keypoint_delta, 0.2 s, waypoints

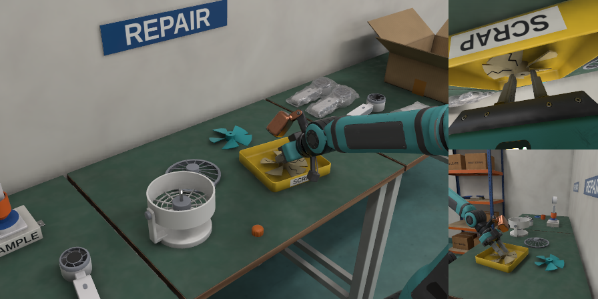R 173 724 1142, -35 69 64, -88 0 -48, 30. Camera 1559, 0 52 85, 100 0 0

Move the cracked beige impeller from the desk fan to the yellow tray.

R500501500513499507486499493
